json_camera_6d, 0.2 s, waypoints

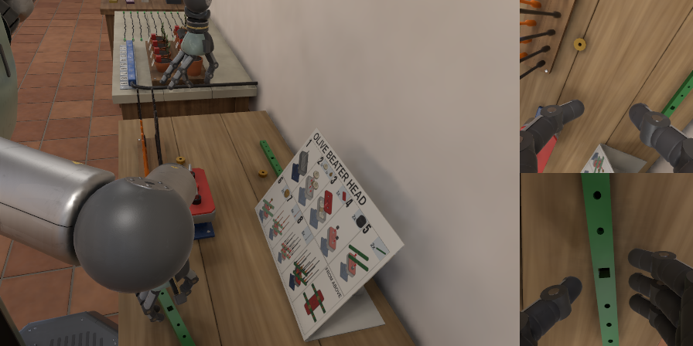R -190 267 794, -9 80 60, -83 27 -48, 40, tips 0 -31 145, 23 27 147, 0 27 147, -23 27 146. L -183 -276 1136, -8 80 59, 79 -31 53, 39, tips 0 29 145, 23 -102 129, 0 -27 147, -23 -103 129. Base. Camera 746, 8 -80 -59
{"right": {"position": [-0.190, 0.267, 0.794], "rotation": [0.544, 0.539, -0.643, -0.834, 0.268, -0.482], "gripper": 0.040, "thumb": [0.000, -0.031, 0.145], "index": [0.023, 0.027, 0.147], "middle": [0.000, 0.027, 0.147], "ring": [-0.023, 0.027, 0.146]}, "left": {"position": [-0.183, -0.276, 1.136], "rotation": [-0.613, -0.505, 0.607, 0.786, -0.313, 0.533], "gripper": 0.039, "thumb": [0.000, 0.029, 0.145], "index": [0.023, -0.102, 0.129], "middle": [0.000, -0.027, 0.147], "ring": [-0.023, -0.103, 0.129]}, "base": [0.000, 0.000, 0.000]}

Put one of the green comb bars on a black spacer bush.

{"right": {"position": [-0.191, 0.266, 0.795], "rotation": [0.544, 0.539, -0.643, -0.834, 0.268, -0.482], "gripper": 0.040, "thumb": [0.000, -0.030, 0.145], "index": [0.023, 0.028, 0.147], "middle": [0.000, 0.028, 0.147], "ring": [-0.023, 0.028, 0.146]}, "left": {"position": [-0.183, -0.276, 1.136], "rotation": [-0.613, -0.505, 0.607, 0.786, -0.313, 0.533], "gripper": 0.039, "thumb": [0.000, 0.030, 0.145], "index": [0.023, -0.103, 0.129], "middle": [0.000, -0.027, 0.147], "ring": [-0.023, -0.102, 0.129]}, "base": [0.000, 0.000, 0.000]}
